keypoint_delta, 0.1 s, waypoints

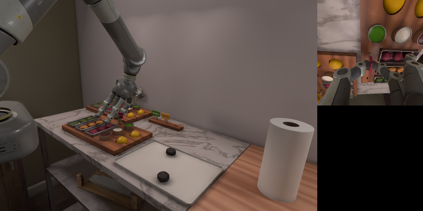R -176 318 920, -27 96 8, -58 -9 -81, 0, tips 0 -11 175, 30 104 173, 0 10 177, -30 103 173. Base. Camera 392, 1 28 96, 100 -3 0

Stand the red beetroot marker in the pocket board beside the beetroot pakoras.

R504506497494498510489498503t500523487i500505497m500463477r500506496 B500500500
